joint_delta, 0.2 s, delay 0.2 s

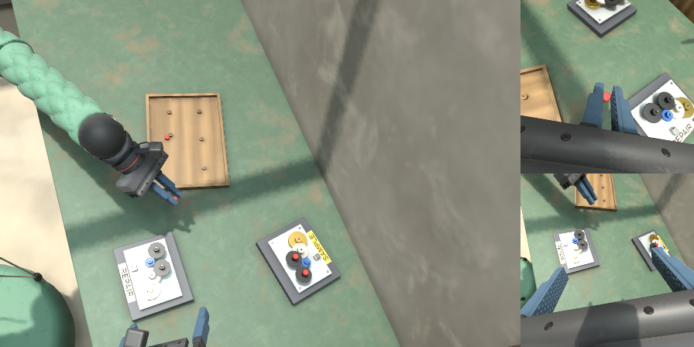R joints -19 51 30 141 -96 75 -49, 501 -382 322, 49 56 -67, 87 -30 39, 110. L joints 38 29 -65 120 -149 59 23, 639 -114 133, 44 -61 -65, -81 -58 0, 11. Torso joints 810. Camera 461 -499 1143, 34 31 -89, 85 -50 15

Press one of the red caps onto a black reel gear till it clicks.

R501501500500500500501500 L488461452514478505485489
